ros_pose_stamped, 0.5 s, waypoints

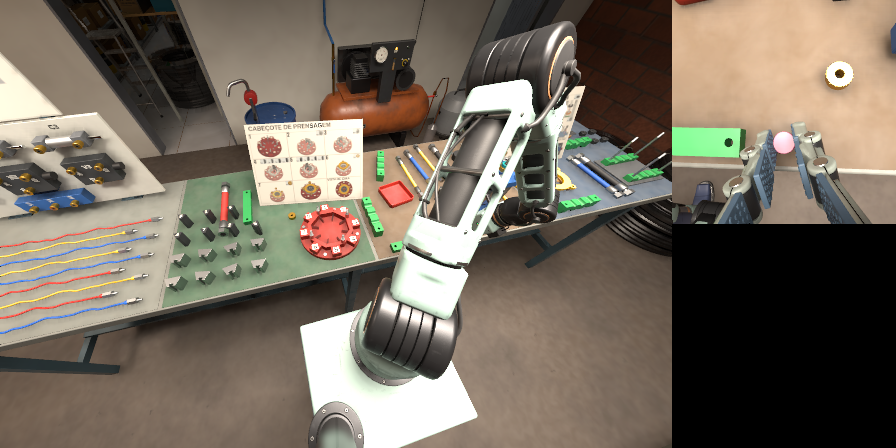R 303 -389 57, 40 10 -91, 24 -97 0, 18. Base. Camera -10 116 705, 56 -15 -82, -26 -97 0
pose: {position: {x: 0.3034, y: -0.3892, z: 0.0567}, orientation: {x: -0.970, y: -0.118, z: -0.211, w: 0.024}}
gripper: {position: 0.0181}
base: {forward: 0.0000, left: 0.0000, turn_left: 0.000}

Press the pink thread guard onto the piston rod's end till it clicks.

pose: {position: {x: 0.3483, y: -0.4906, z: 0.2221}, orientation: {x: -0.975, y: -0.042, z: -0.216, w: 0.010}}
gripper: {position: 0.0087}
base: {forward: 0.0000, left: 0.0001, turn_left: 0.000}
